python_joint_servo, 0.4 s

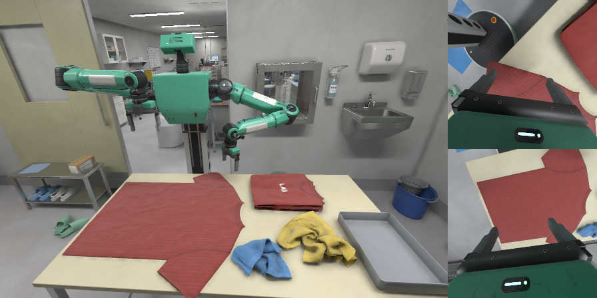R joints 110 32 -96 112 -73 88 -101, 494 -81 392, 0 0 -100, 0 100 0, 110. L joints 30 69 -60 138 64 -86 10, 315 285 112, -11 -5 -99, 79 60 -12, 110. Torso joints 730. Base. Camera 1339 343 679, -90 -8 -42, -7 100 -4
right.servo_j([1.913, 0.550, -1.668, 1.949, -1.272, 1.543, -1.760])
right.gripper.move(0.110)
left.servo_j([0.525, 1.205, -1.041, 2.401, 1.120, -1.505, 0.183])
left.gripper.move(0.110)
torso.move(0.730)
base.move(0.000, 0.000, 0.000)

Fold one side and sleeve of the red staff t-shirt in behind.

left.servo_j([0.684, 1.032, -1.336, 2.428, 0.939, -1.536, 0.054])
